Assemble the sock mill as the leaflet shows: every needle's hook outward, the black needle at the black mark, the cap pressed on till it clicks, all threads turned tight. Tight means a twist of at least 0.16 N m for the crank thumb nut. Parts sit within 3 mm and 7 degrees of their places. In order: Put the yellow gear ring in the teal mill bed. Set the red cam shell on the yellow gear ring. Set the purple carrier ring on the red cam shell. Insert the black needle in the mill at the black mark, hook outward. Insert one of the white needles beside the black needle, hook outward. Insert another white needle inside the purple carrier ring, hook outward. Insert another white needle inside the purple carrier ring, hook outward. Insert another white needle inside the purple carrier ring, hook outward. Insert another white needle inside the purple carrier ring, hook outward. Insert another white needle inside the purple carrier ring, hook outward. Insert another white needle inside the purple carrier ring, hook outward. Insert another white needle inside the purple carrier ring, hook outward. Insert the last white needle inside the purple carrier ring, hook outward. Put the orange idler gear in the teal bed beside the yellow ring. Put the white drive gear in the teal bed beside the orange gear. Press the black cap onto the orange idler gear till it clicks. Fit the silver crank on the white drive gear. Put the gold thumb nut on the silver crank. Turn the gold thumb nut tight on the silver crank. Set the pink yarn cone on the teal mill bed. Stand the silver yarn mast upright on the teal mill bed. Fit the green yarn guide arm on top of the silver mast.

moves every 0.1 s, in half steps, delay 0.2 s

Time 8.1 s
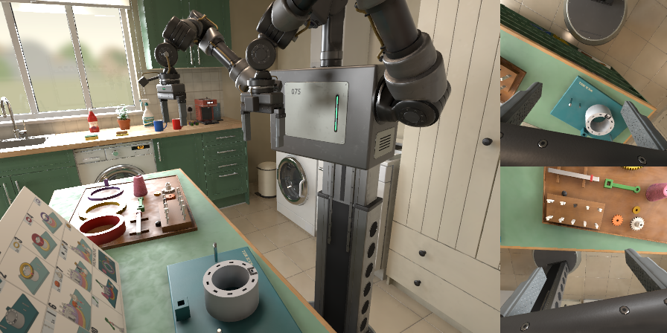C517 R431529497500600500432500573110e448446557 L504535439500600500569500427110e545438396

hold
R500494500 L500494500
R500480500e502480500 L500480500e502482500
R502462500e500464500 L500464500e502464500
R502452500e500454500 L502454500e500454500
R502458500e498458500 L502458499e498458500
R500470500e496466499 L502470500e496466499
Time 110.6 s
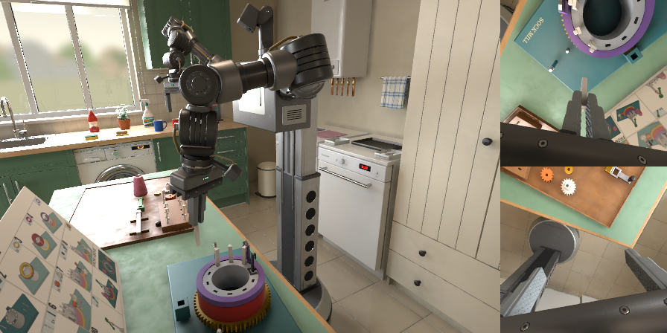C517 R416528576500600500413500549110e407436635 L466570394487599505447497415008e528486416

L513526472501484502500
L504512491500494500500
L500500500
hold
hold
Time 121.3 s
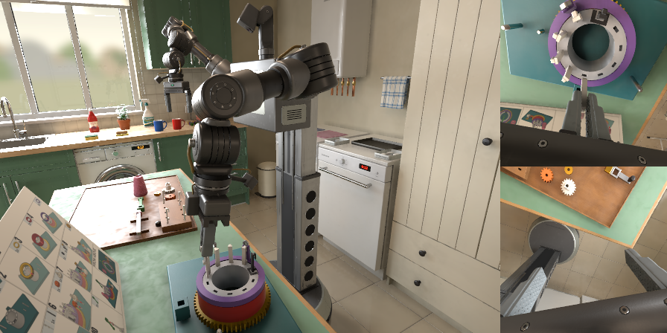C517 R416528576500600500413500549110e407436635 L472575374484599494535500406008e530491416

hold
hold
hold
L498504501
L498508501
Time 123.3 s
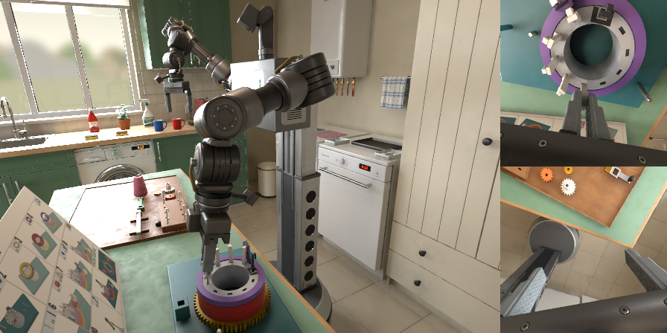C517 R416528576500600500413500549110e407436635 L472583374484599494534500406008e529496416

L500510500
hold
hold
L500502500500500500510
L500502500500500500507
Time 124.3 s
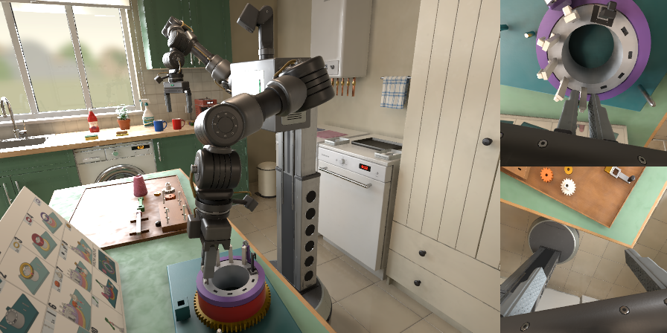C517 R416528576500600500413500549110e407436635 L472586374484599494534500406015e528497416

L481442539497526497500
L464460576494552492500
L452482600493568488500e480470506
L447496605493572488500e465474508
L447506605495574488500e456480510
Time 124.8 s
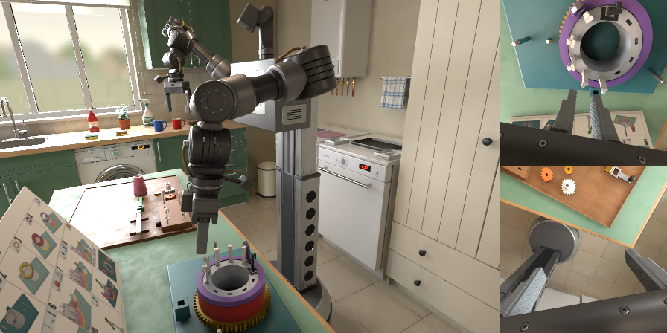C517 R416528576500600500413500549110e407436635 L468576384486599495511496401021e530492416

L449508605496576489500
L450508605498574491500
L449508605498574491500
L449508605498574491500
L448508607498574491500e421486531
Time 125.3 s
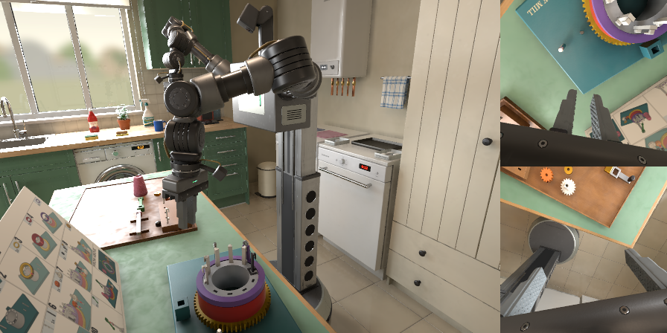C517 R416528576500600500413500549110e407436635 L455577410492600497449493414021e519487418

L448508607500574492500e420488535
L449506605502574492500e419488540
L449508605502574492500e420492545
L449508605503572495500e418492551
L448508607503574495500
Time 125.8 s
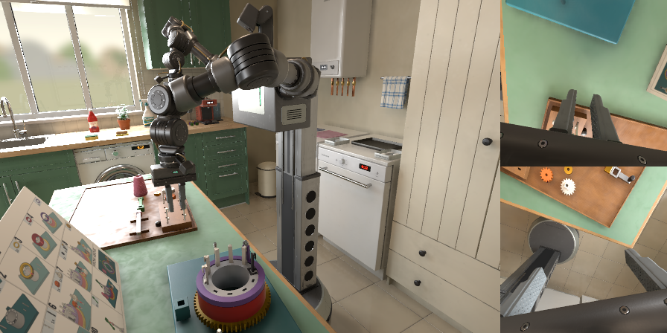C517 R416528576500600500413500549110e407436635 L442579437498600499407498463021e500484426

L449508605504574493500
L449508605506574493500
L448506607505574495500
L449506605507574496500
L449508605507574496500
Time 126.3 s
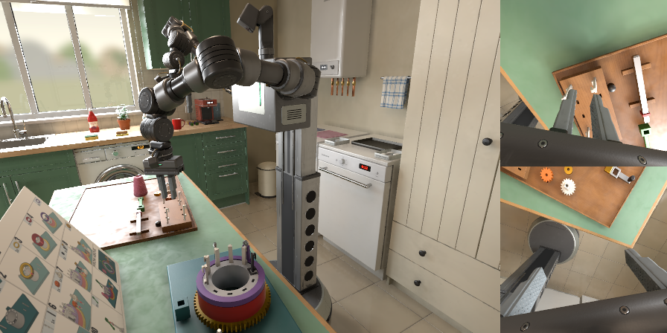C517 R416528576500600500413500549110e407436635 L429581463505600502404504526021e479483441

L449508605509574496500e433498593
L451508603509572496500
L453506596509566496500
L460506583509558498500
L468504564508546500500
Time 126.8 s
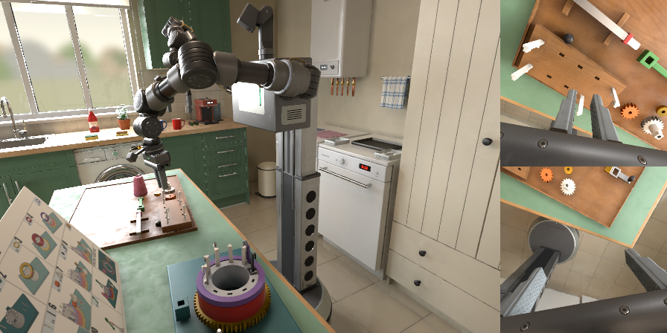C517 R416528576500600500413500549110e407436635 L416583489511599504438504579021e461484463

L479502544506532499500
L491502522502516500500
L496500507
L500500500
hold
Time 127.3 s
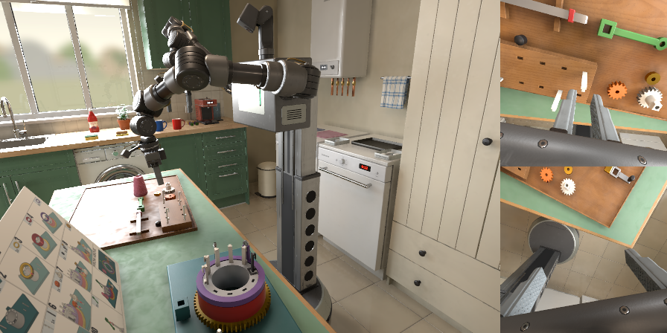C517 R416528576500600500413500549110e407436635 L410584501513599505464500593021e454485479

hold
L502522500
L502546500
L502558499e495552497
L500552498500500500479
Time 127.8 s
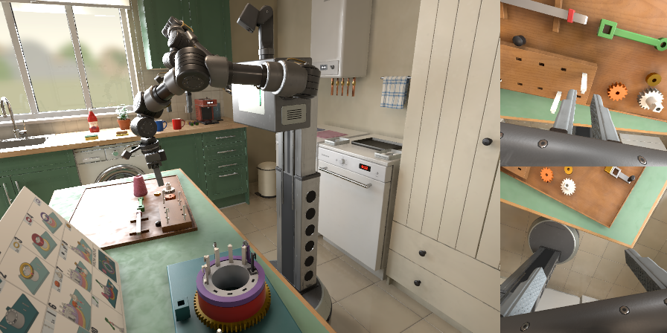C517 R416528576500600500413500549110e407436635 L410587502513599505464500593021e454486479

L500532498
L500512500
hold
hold
hold
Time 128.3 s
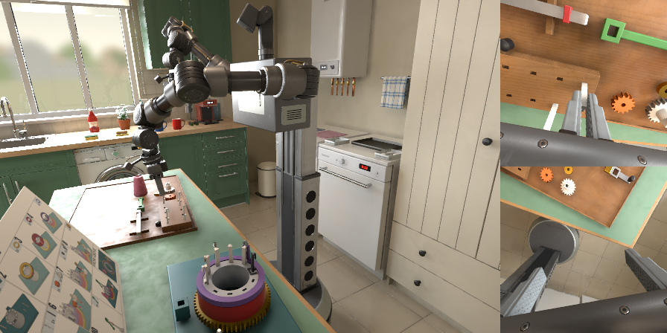C517 R416528576500600500413500549110e407436635 L410595501513599505464500593008e453495479

hold
L500470500
L503440497500496500500
L511420478496482499500
L523420456494466501500
L535438432492448500500
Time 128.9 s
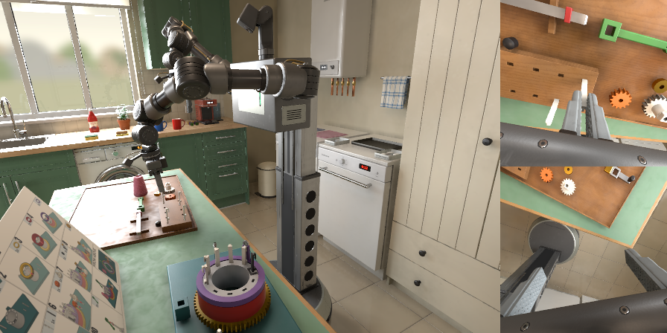C517 R416528576500600500413500549110e407436635 L410590501513599505464500593008e454491478

L543460416489434502500
L546478408489428502500
L546482408489426502500
L548484411489426502500
L548484411489426502500e560492428
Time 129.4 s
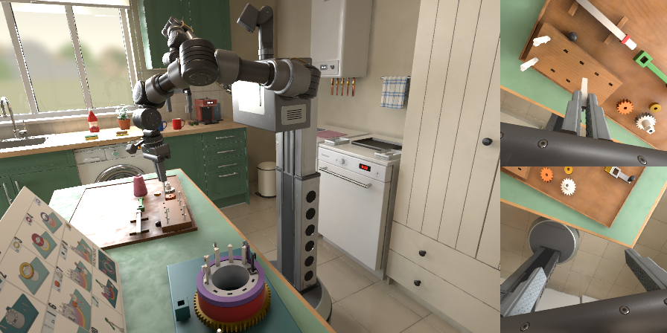C517 R416528576500600500413500549110e407436635 L419576484509600502426505567008e464482460

L546484410491426504500e560486436
L546484408491426504500e563478443
L546484410493428504500e564478447
L546484408493426504500
L546484408493426504500
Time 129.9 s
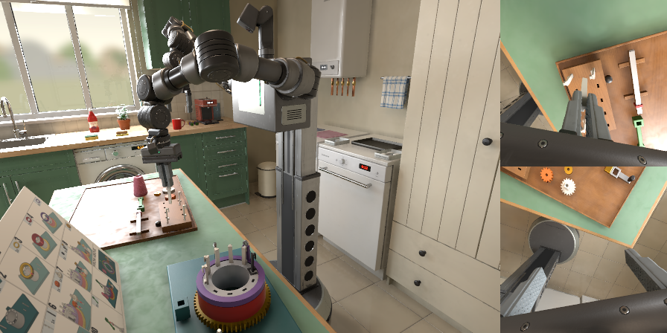C517 R416528576500600500413500549110e407436635 L430572462506600499401506508008e479479442

L546484410493426504500
L546484408494426507500e570496457
L548484409494426507500e568484465
L548484409494426509500e567484469
L546484410494426509500e565496470
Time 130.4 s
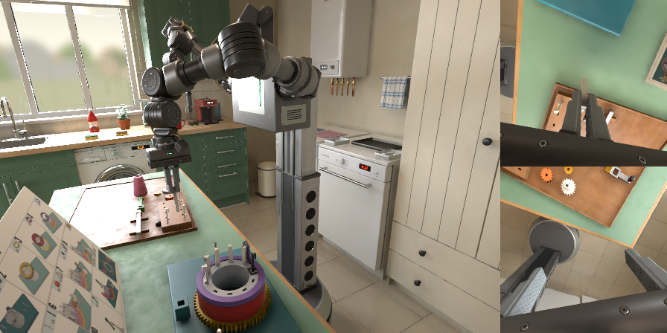C517 R416528576500600500413500549110e407436635 L441568439503600496415500447008e495478430

L546484410496426509500e564504472
L546484408498426510500e561504475
L546484408498426510500
L548484409498426510500
L546484408498426510500
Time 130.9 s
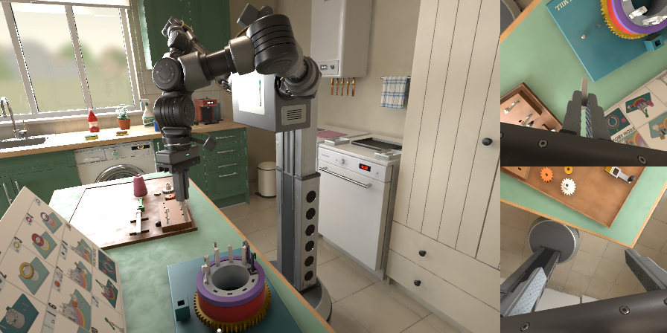C517 R416528576500600500413500549110e407436635 L453564416498600493464493407008e512476422

L546484410500428510500
L546484410499426512500
L546484408499426512500
L546490408499426512500
L546502410501428513500e520510494
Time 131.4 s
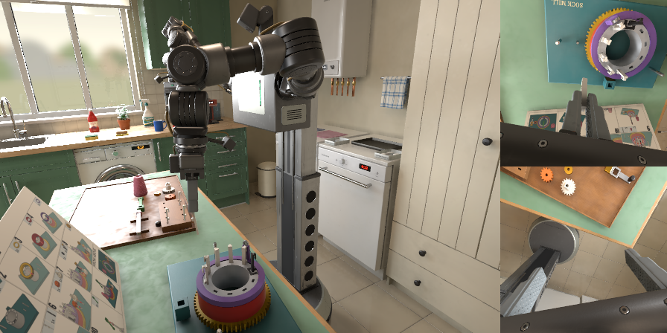C517 R416528576500600500413500549110e407436635 L465560393494599490528492404008e525479418

L544530416501432513500
L538556425500440510500
L526574449501458506500
L512572476499480504500
L503550495
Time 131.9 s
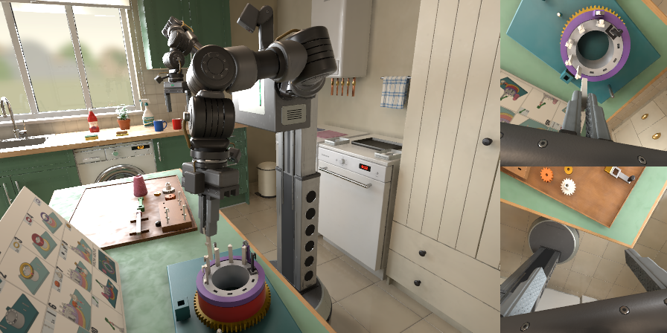C517 R416528576500600500413500549110e407436635 L476564372491599487578499438008e529485416

hold
L500500502
hold
hold
hold
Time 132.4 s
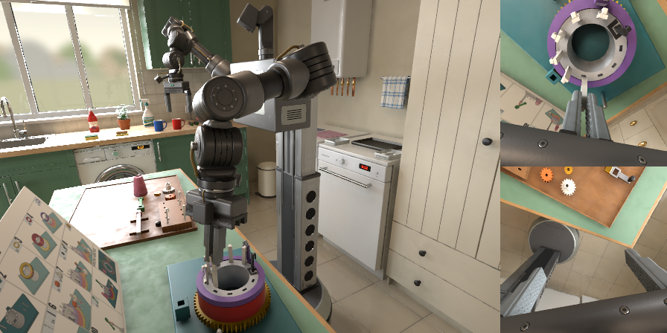C517 R416528576500600500413500549110e407436635 L477575369491599486583500445008e529491416

hold
L498504500
L498508500500502500500
L498512500
L500514500
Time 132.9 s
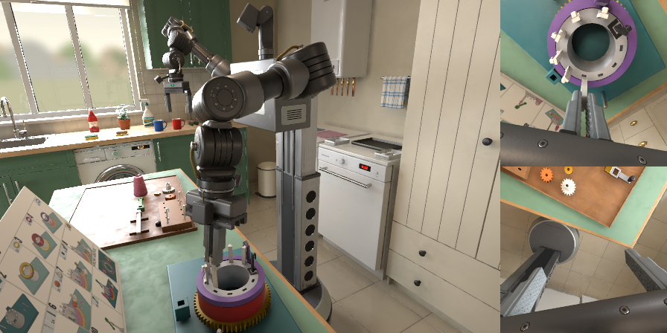C517 R416528576500600500413500549110e407436635 L477575368491599486583500445008e529491416

L500512500
L500512500
L500512500
L500512500
L500512500
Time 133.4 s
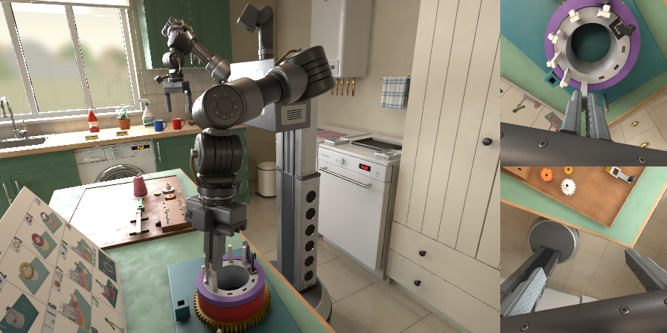C517 R416528576500600500413500549110e407436635 L477578368491599486583500444008e528492416

L500512500
L500512500
L500512500
L500512500
L500512500
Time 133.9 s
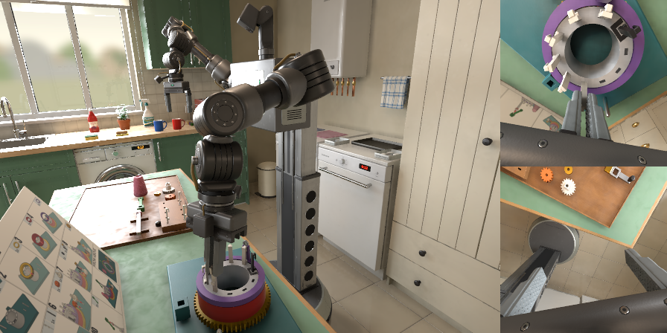C517 R416528576500600500413500549110e407436635 L477581368491599486583500444008e528494416

L500512500
L500512500
L500512500
L500510500
L500506500
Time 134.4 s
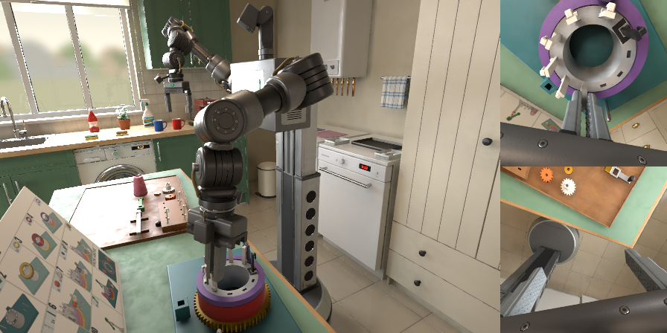C517 R416528576500600500413500549110e407436635 L477584368491599486583500444008e528496416

hold
hold
L500502500500500500510
L500502500500500500507
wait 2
L500490500
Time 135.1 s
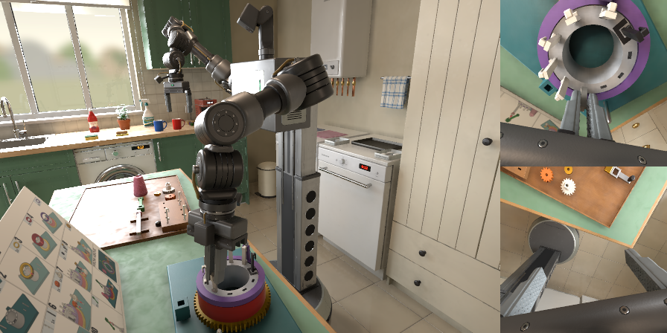C517 R416528576500600500413500549110e407436635 L477585368491599486583500444015e527497416

L500464502
L494446517502502499506
L479448555503508495500
L464466590505512489500
L455486611505514487500
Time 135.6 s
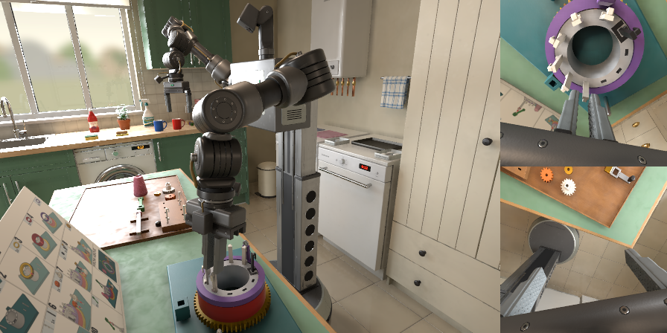C517 R416528576500600500413500549110e407436635 L476579370491599487582500443015e528494416

L452502616508516485500e456480510
L453508620510516486500e445476514
L454508619510516486500e441478517
L455508621510516486500e433480521
L453510620510516486500e424482527
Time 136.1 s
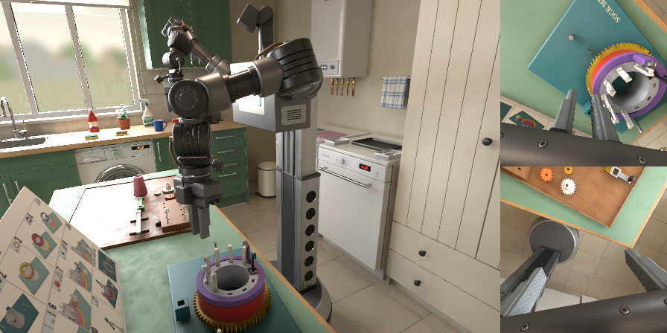C517 R416528576500600500413500549110e407436635 L465577398501600492574494433021e522488417

L454510619509516488500e421490531
L454508619509516488500
L453508620509516488500e419500538
L456508617511516488500e415492548
L456508617511516488500e413496554
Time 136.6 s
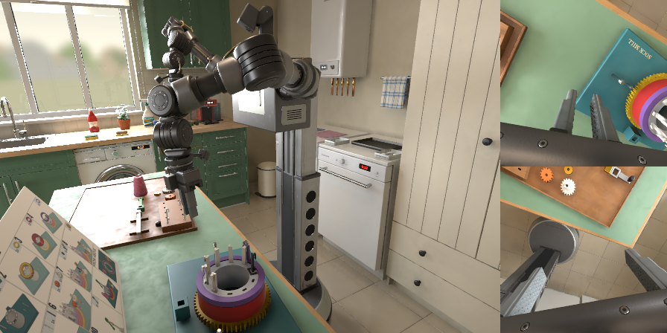C517 R416528576500600500413500549110e407436635 L454579428511599499563492423021e503485424

L454508617511514488500e417504556
L453508620511514488500e418512561
L454508619511516488500e418512569
L454508619513516489500e421516574
L453508620513516489500e423504583
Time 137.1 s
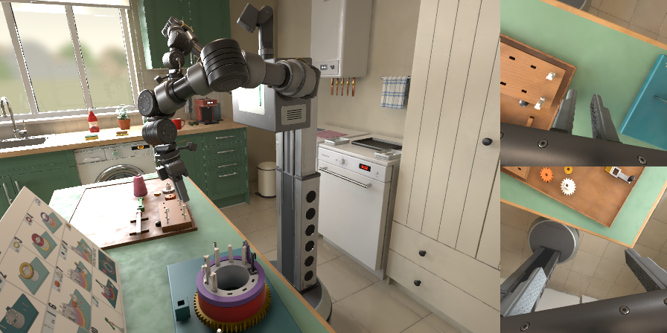C517 R416528576500600500413500549110e407436635 L442581457522597505552493415021e482485438

L456508619512514491500e427500590
L457506611511514490500
L463506596510512492500
L469504577510510494500
L479504555507506496500
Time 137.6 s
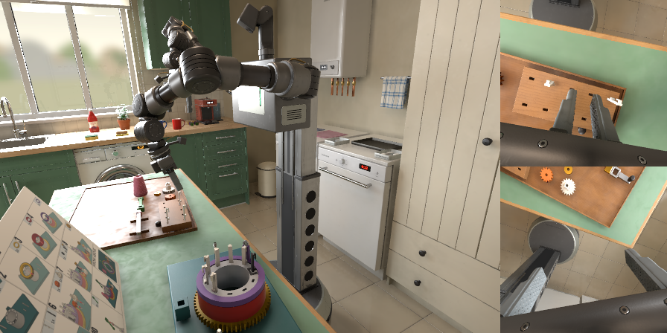C517 R416528576500600500413500549110e407436635 L431583486532594511540497408021e463487459

L486502534505504497500
L494502517
hold
hold
hold
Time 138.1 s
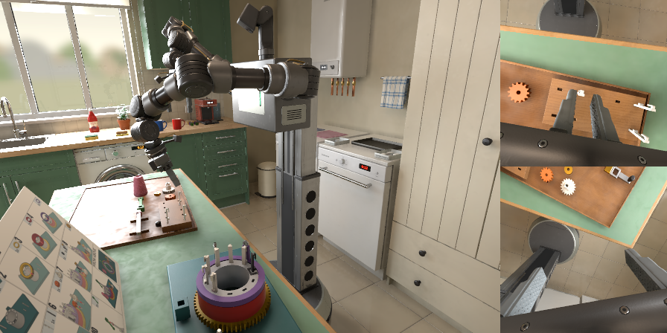C517 R416528576500600500413500549110e407436635 L427584496535593513536500407021e456491471

hold
L502522500
L502544500
L502558500
L500550500500502500479
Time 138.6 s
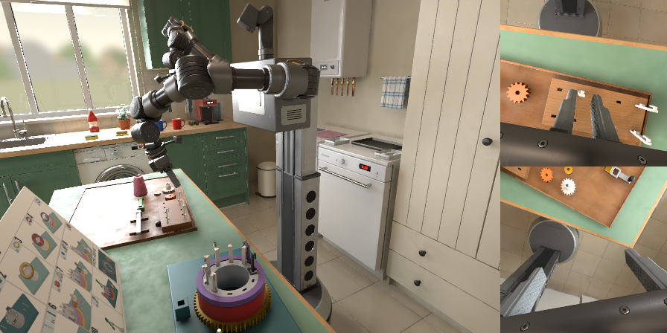C517 R416528576500600500413500549110e407436635 L427586496535593514536500407021e456491471

L500532500
hold
L500502500
hold
hold
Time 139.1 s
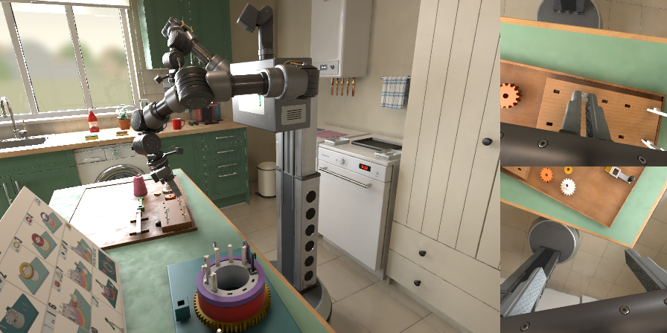C517 R416528576500600500413500549110e407436635 L427595496536593513535500406008e455499473

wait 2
L500470500
L501438496500502500500e505448487
L510412476501510502500e518426469
L524410450501520506500e531418454
L538424417502532509500e549420433
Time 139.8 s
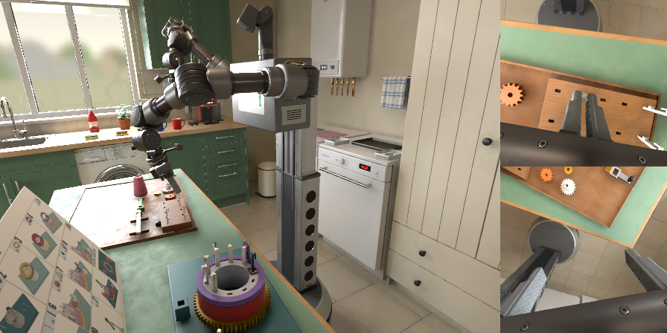C517 R416528576500600500413500549110e407436635 L427589496535593513534500406008e456495472

L550444393502542511500e558428427
L553456379502548511500
L553462379500550510500
L554464377500552510500
L553462381498550508500e572446447
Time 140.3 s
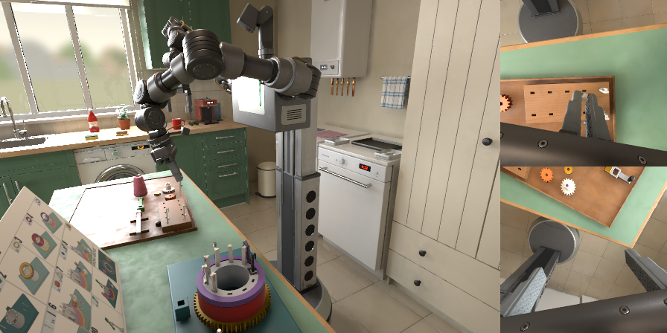C517 R416528576500600500413500549110e407436635 L436572476530595505506503400008e468476456

L553462381496550507500e572446455
L553462381497550505500
L554464377495552503500e579472451
L554468377495552503500e582484449
L554474377493552503500e578484457
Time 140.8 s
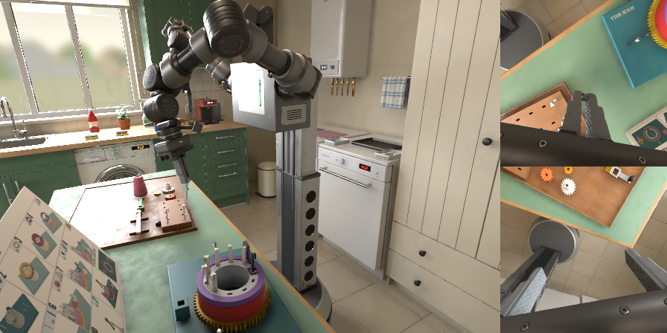C517 R416528576500600500413500549110e407436635 L449563446522597492463501407008e486463442

L554478375494552501500e580494457
L554486375492552498500e578506459
L556494376490552498500e580520457
L554504375488552497500e578528459
L554516375488552497500e578542457
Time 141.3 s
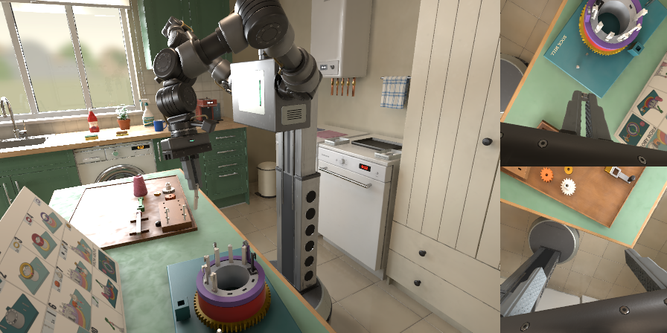C517 R416528576500600500413500549110e407436635 L463557414515597480426497433008e507461430

L551528379489550495500e576558458
L551538379487550493500e573570462
L550548384487548493500e567578467
L546554392487544493500e560578473
L536556418489532493500e543572481
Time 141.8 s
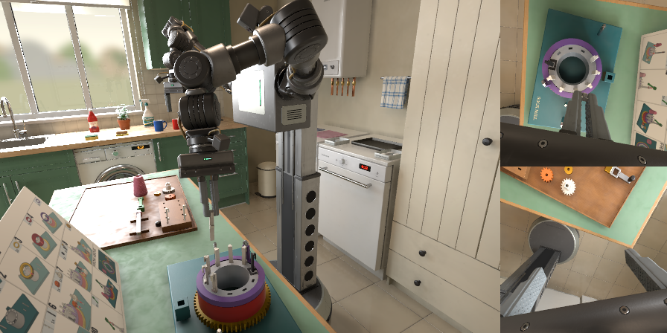C517 R416528576500600500413500549110e407436635 L476561384506594467404496471008e526473420

L525554446491520496500e526560488
L510534476494510499500
hold
hold
hold
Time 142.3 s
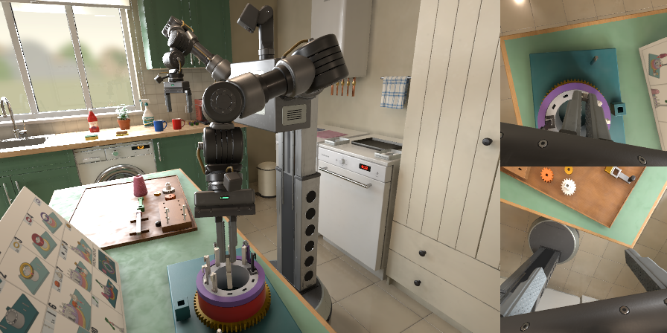C517 R416528576500600500413500549110e407436635 L484574366502591459400500496008e535488415

hold
L500502500
hold
hold
hold
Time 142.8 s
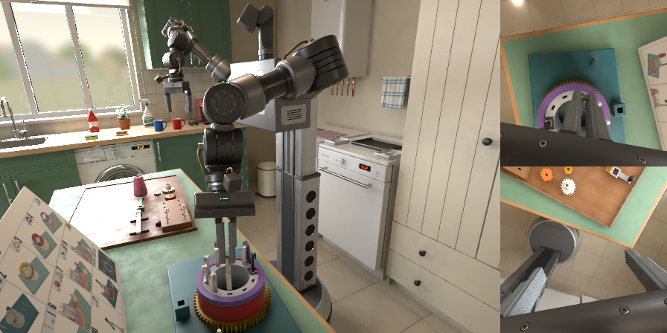C517 R416528576500600500413500549110e407436635 L484574366501591459400500496008e535488415

L500502502
L500506502
L500510502500502500500
L500512500
L500512500
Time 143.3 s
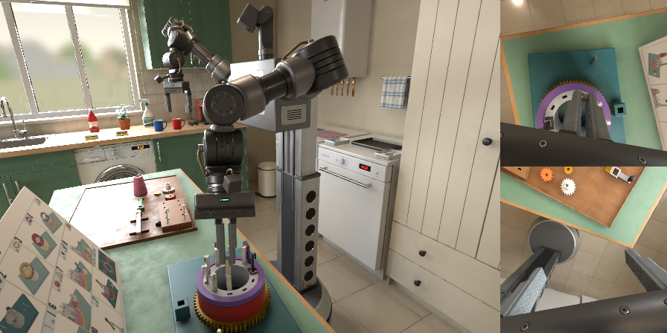C517 R416528576500600500413500549110e407436635 L484575366501591459400500496008e535488415

L500512500
L500512500
L500512500
L500512500
L500512500
